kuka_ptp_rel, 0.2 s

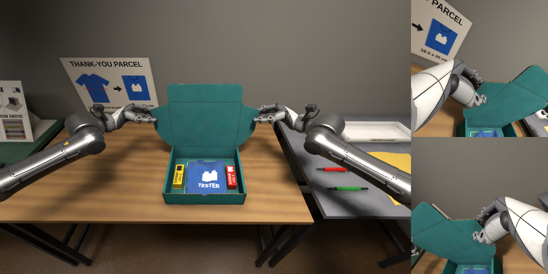R joints 31 60 -36 112 60 -22 84, 690 -196 1048, 13 93 -34, 99 -14 0, 13, tips 16 37 134, 25 66 135, 6 67 135, -11 67 131. L joints 33 63 -39 111 62 -19 85, 692 199 1047, 12 -93 -34, -99 -13 0, 15, tips 16 -36 134, 25 -67 135, 6 -67 135, -11 -67 132. Torso joints 739. Base. Head 0 42. Camera 139 0 1444, 74 0 -67, 0 -100 0

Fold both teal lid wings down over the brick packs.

R: GRIP(12.3)
R: SET_thumb({thumb_x 0.1, thumb_y 2.5, thumb_z -0.3})
R: SET_index({index_x 0.0, index_y -1.6, index_z -0.2})
R: SET_middle({middle_x 0.0, middle_y 0.7, middle_z 0.3})
R: SET_ring({ring_x 0.0, ring_y -1.9, ring_z 0.0})
L: GRIP(12.3)
L: SET_thumb({thumb_x 0.0, thumb_y 3.2, thumb_z 2.0})
L: SET_index({index_x 0.0, index_y -1.7, index_z 0.9})
L: SET_middle({middle_x 0.0, middle_y -0.8, middle_z 0.8})
L: SET_ring({ring_x 0.0, ring_y 1.9, ring_z 0.0})
